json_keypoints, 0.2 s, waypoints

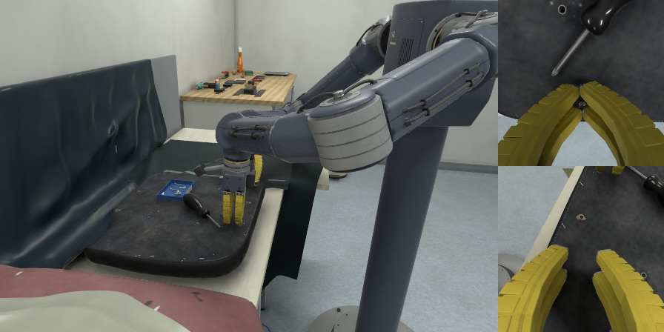R 521 3 95, 1 77 -64, 100 1 2, 31. L 560 204 88, 5 -1 -100, -12 -99 0, 0. Camera 548 957 563, -3 -92 -39, -100 3 1
{"right": {"points": [520.3, -89.5, 171.8, 496.0, 2.5, 94.5, 546.7, 3.0, 95.8]}, "left": {"points": [554.2, 204.7, 207.8, 558.8, 193.8, 88.0, 561.2, 213.7, 88.0]}}

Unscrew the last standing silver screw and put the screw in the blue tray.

{"right": {"points": [520.3, -89.3, 166.2, 495.8, 2.6, 89.0, 545.7, 3.0, 89.8]}, "left": {"points": [551.7, 208.8, 202.8, 561.3, 201.6, 83.0, 553.1, 220.2, 83.0]}}
